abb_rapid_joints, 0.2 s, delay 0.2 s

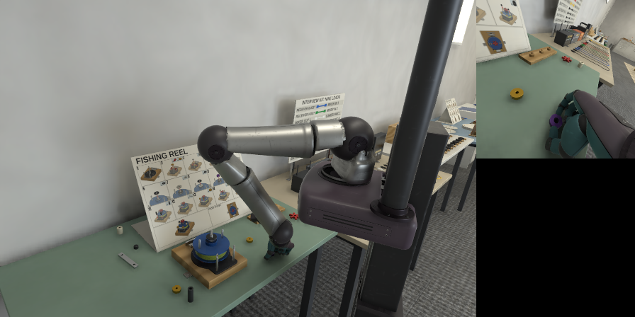R joints -27 95 -7 121 56 -39 86, 264 -92 -4, 29 -5 -96, -17 -99 0, 12, tips 17 27 106, 18 65 107, 6 43 70, -10 40 62, -21 39 56. Torso joints 937. Base. Camera 17 857 732, 36 -86 -35, -91 -41 6
MoveAbsJ [-26.5,94.9,-7.3,120.6,56.3,-38.6,85.8], vmax, fine, tool0;
g_MoveTo 11.9;
Set_thumb [17.1,27.2,106.2];
Set_index [17.6,64.8,107.4];
Set_middle [6.4,43.3,70.3];
Set_ring [-9.8,39.8,62.2];
Set_little [-20.8,39.4,56.4];
Set_torso [937.5];
Set_base [0.0,0.0,0.0];

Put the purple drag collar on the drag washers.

MoveAbsJ [-26.9,92.7,-7.5,123.0,55.3,-39.1,85.8], vmax, fine, tool0;
g_MoveTo 0.0;
Set_thumb [17.1,31.3,104.3];
Set_index [18.8,57.5,105.3];
Set_middle [6.4,43.3,65.8];
Set_ring [-9.7,40.2,57.9];
Set_little [-20.7,39.4,53.2];
